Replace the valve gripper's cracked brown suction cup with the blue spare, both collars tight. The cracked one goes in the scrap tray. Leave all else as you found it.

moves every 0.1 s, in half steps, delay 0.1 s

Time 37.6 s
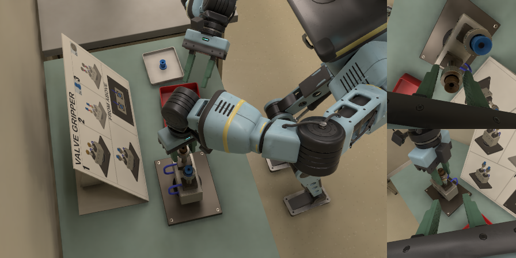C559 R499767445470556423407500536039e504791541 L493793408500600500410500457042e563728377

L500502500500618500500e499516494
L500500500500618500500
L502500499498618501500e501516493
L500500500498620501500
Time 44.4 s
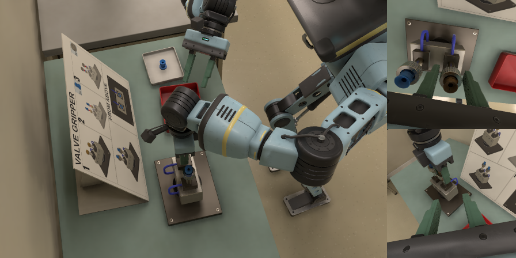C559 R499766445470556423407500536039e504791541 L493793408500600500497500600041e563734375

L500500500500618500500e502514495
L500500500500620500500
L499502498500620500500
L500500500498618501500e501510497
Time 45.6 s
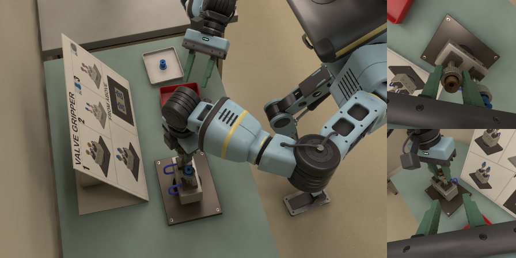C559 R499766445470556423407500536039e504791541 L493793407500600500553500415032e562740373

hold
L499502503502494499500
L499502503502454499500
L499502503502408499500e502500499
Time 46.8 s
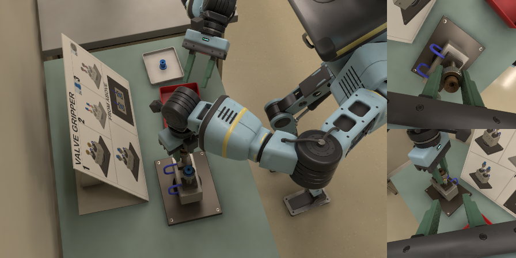C559 R499767445470556423407500536039e504791541 L493793407500600500574500567032e563736374

L499500503503380501500e499492503
L499500503500382500500
L499500503502382499500e497494504
L499500503502380499500
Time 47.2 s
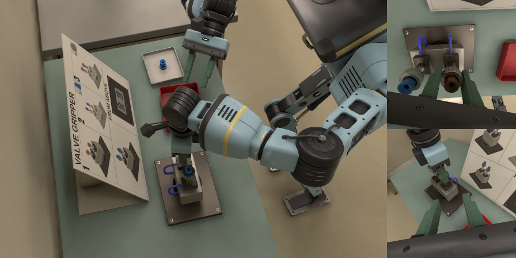C559 R499767445470556423407500536039e504791541 L493793407500600500494500600032e563734375

L499500503502380499500
L499500503503380501500e499492503
L499500503503382501500
L499500503503382501500
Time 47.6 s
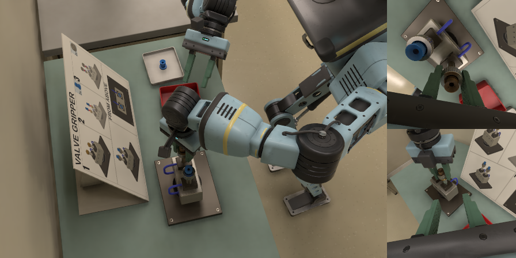C559 R499767445470556423407500536039e504791541 L493793407500600500418500558032e563732375

L499500503503380501500e502488504
L499500503503380501500
L499500503503382501500e500488504
L498500501503386501500
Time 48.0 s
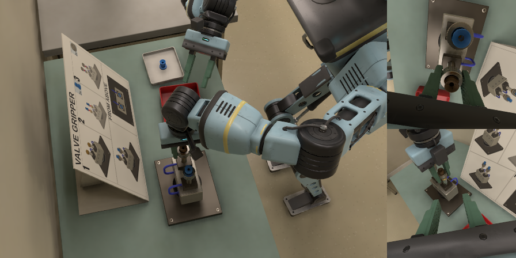C559 R499767445470556423407500536039e504791541 L493793407500600500404500472032e563729376

L498500501503426501500
L498500501500472500500
hold
hold
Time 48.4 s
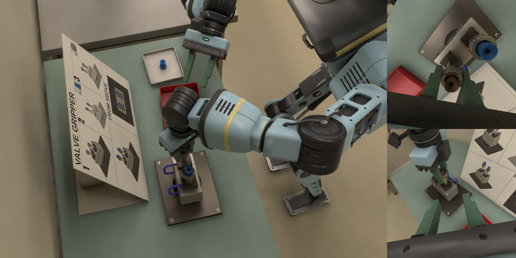C559 R499767445470556423407500536039e504791541 L493792407500600500425500433031e564727377

L498500501500500500514
L498500501500500500510
hold
hold
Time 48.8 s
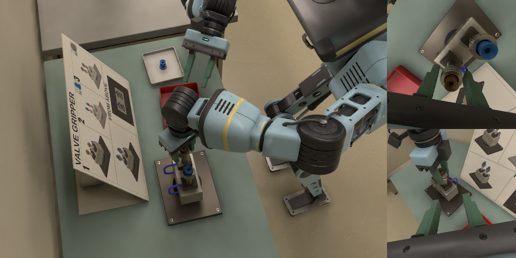C559 R499767445470556423407500536039e504791541 L493793408500600500426500433041e563727377

L502500499500506500500
L502500499500546500500e499514494
L500500500498592501500
L500502500498614501500e499516494
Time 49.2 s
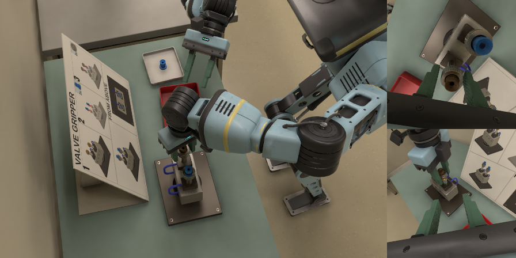C559 R499767445470556423407500536039e504791541 L493792408500600500412500453041e563728377

L500500500500618500500
L500500500498618501500e499516494
L500500500498618501500
L500502500498620501500e496514497
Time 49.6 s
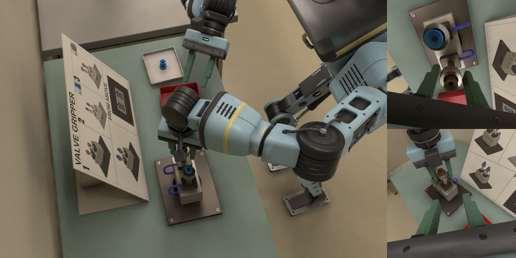C559 R499766445470556423407500536039e504791541 L493793408500600500408500539041e563731376

L499500498498620501500
L502500499497620499500e498514496
L500498500500618500500
L500502500500618500500e498514496
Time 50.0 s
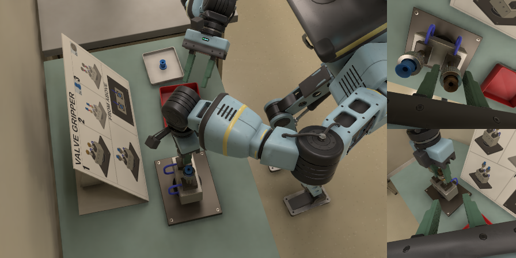C559 R499766445470556423407500536039e504791541 L493792408500600500473500596041e563734375

L500500500498618501500
L500500500498620501500e500514496
L500500500498618501500
L500502500500618500500e501508497
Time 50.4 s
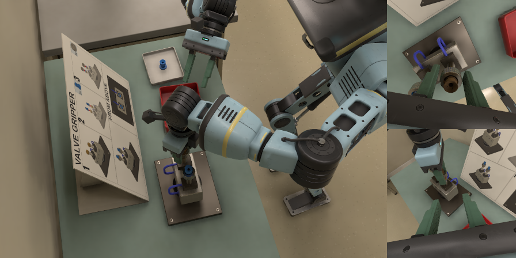C559 R499766445470556423407500536039e504791541 L493792408500600500558500581041e563736374

L500500500500620500500e499510498
L500500500498620501500
L500500500498618501500e497510499
L500500500498618501500
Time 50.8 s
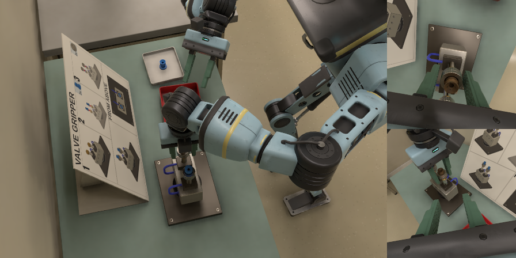C559 R499767445470556423407500536039e504791541 L493793408500600500600500505041e563738374

L500502500497618499500e499512498
L500500500497616499500
L500500500500612500460e499510498
L500500500500576500460
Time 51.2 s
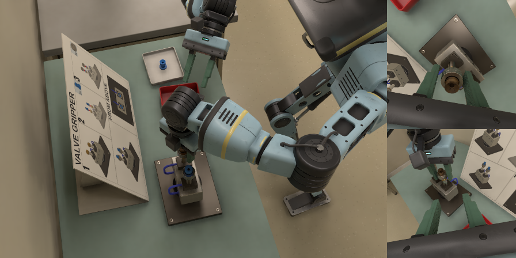C559 R499767445470556423407500536039e504791541 L493793408500600500568500427041e562740373

L500500500500530500461
hold
L498500501500496500500
L500500500500460500500
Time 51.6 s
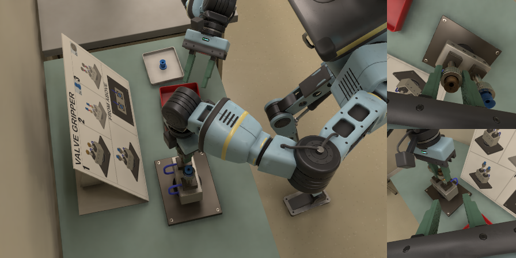C559 R499767445470556423407500536039e504791541 L493793408500600500549500413032e562741373

L498500501500412500500e501492502
L498500501502386499500
L498498501502382499500e499492503
L498498501502380499500
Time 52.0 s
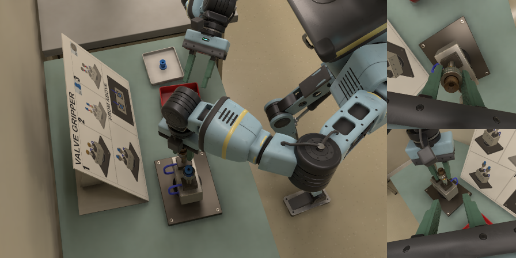C559 R499767445470556423407500536039e504791541 L493793407500600500592500460032e562739374

L498498501501380502500e504496498
L498498501500380500500
L498498501503380501500e499490503
L498498501501382502500
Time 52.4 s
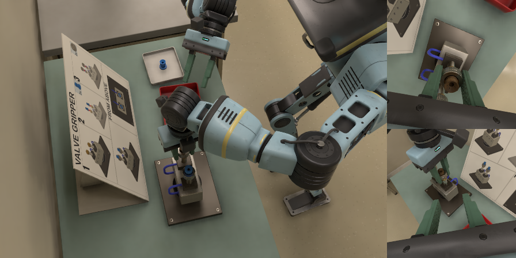C559 R499767445470556423407500536039e504791541 L493792407500600500588500547032e562738374

L498498501502382499500e503492501
L499496503502380499500
L498496501500380500500e501494502
L499496503501382502500
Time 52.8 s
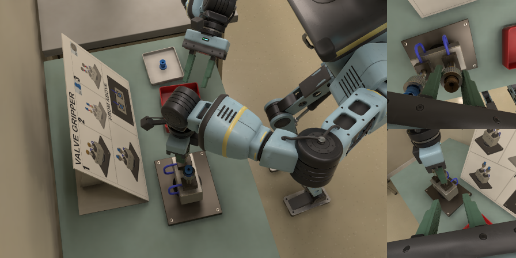C559 R499767445470556423407500536039e504791541 L493792407500600500518500598032e563735374

L499496503503382501500
L499496503502380499500e500488504
L499496503502380499500
L499496503503382501500e500486504
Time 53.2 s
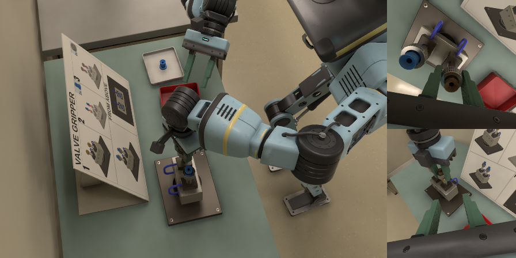C559 R499767445470556423407500536039e504791541 L493792407500600500435500576032e563733375

L499494503503382501500
L499494503503380501500e504486503
L499494503501380502500
L499494503501382502500e502488504
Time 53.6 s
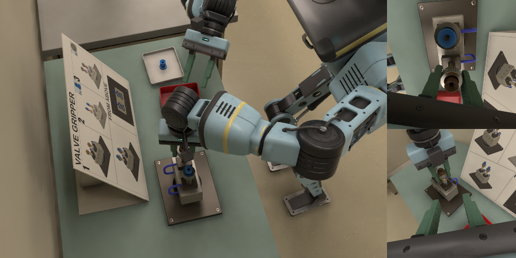C559 R499767445470556423407500536039e504791541 L493792407501600500400501496032e563730376

L499494503503384501500
L499494503501422502500
L498498501500468500500
L500500500
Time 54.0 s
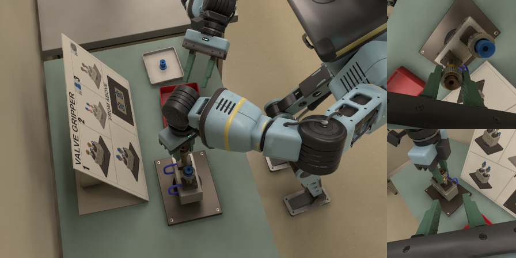C559 R499767445470556423407500536039e504791541 L493791408500600500425500434032e564727377

hold
hold
hold
L502488499
